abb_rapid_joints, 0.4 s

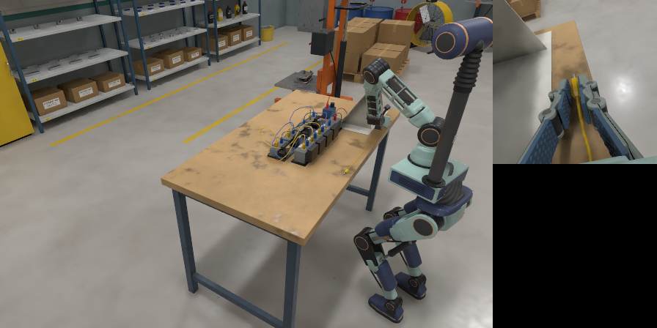R joints -15 50 -36 127 -119 38 6, 452 -350 21, 27 -87 -42, -96 -30 0, 13. Torso joints 278. Base. Camera -559 1472 944, 67 -51 -53, -62 -79 -2
MoveAbsJ [-15.3,49.9,-35.8,127.4,-118.6,37.6,5.8], vmax, fine, tool0;
g_MoveTo 13.2;
Set_torso [278.0];
Set_base [0.0,0.0,0.0];

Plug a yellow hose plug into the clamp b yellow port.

MoveAbsJ [-16.2,48.2,-36.5,128.4,-117.9,37.5,4.5], vmax, fine, tool0;
g_MoveTo 0.1;
Set_base [-0.1,0.1,0.0];
